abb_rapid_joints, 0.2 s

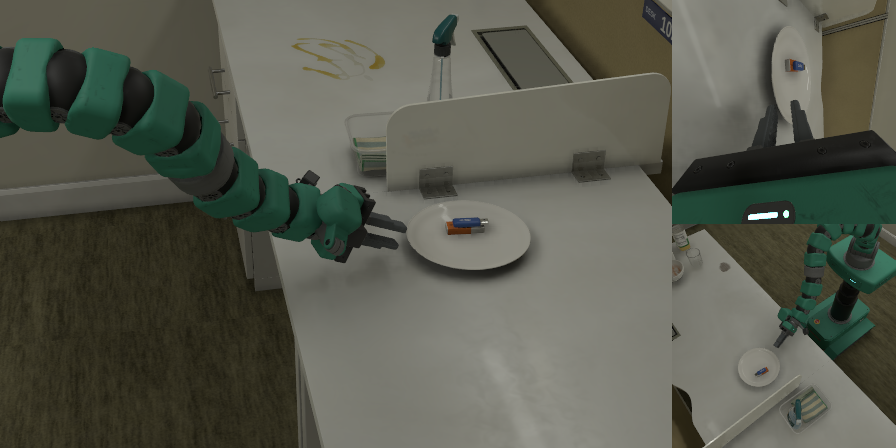R joints -27 16 27 27 -10 -13 55, 757 137 802, 87 17 -45, 45 9 89, 20. Torso joints 223. Camera 412 -1274 1778, 15 82 -55, 98 -18 -1
MoveAbsJ [-27.0,15.7,26.6,26.7,-9.7,-13.3,55.5], vmax, fine, tool0;
g_MoveTo 20.0;
Set_torso [222.7];

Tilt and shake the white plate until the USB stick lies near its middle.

MoveAbsJ [-28.8,16.4,27.1,25.8,-11.0,-12.9,57.3], vmax, fine, tool0;
